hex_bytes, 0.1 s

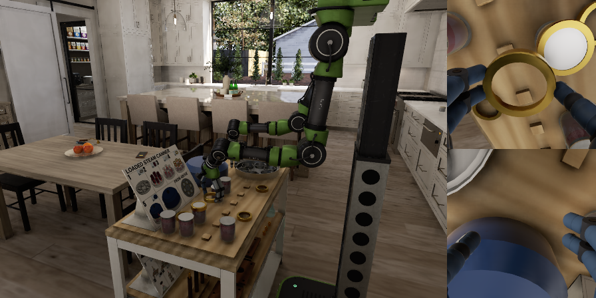R 55 577 1614, 1 100 -2, 9 -2 -100, 84, tips 0 -51 145, 12 50 147, -12 50 147. L -53 564 1147, 2 100 -1, -69 2 73, 64, tips 0 40 145, 12 -42 147, -12 -42 146. Base. Camera 1516, 0 29 96, 100 0 0

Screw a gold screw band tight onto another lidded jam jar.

80080080080080080055A80080080080080080080080080092D8357FC8037FC7779BD800800800800800800800800800800800800
